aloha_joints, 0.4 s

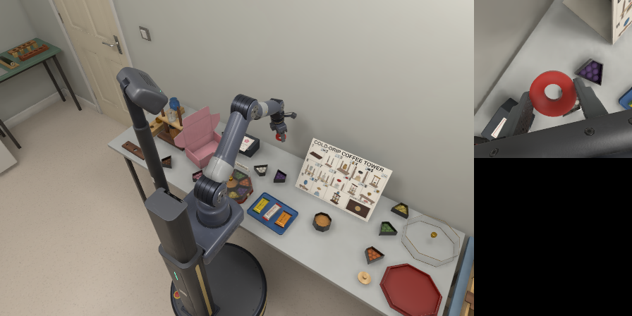R joints -2 54 64 -8 54 43, 655 0 246, 15 -11 -98, -59 -81 0, 56. Torso joints 573. Base. Camera -518 -596 1476, 54 42 -73, 58 -81 -4
[-0.042, 0.938, 1.110, -0.143, 0.949, 0.743, 0.51, 0.573, 0.000, 0.000, 0.000]

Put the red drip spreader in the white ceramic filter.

[-0.142, 0.759, 1.240, -0.101, 0.980, 0.524, 0.47, 0.573, 0.000, 0.000, 0.000]
